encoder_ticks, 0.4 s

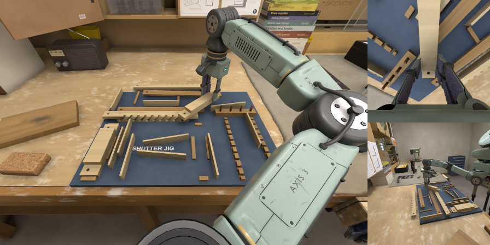R joints 57 108 -77 86 107 -102 80, 759 -104 85, 4 1 -100, 73 68 4, 33. Torso joints 598. Base. Head 0 44. Camera 238 0 432, 72 0 -69, 0 -100 0
2698,3273,1175,3025,3260,891,2955,33,598,0,0,2048,2049,2548

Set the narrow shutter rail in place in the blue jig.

2752,3247,1233,3148,3280,879,2835,21,598,0,0,2048,2049,2548
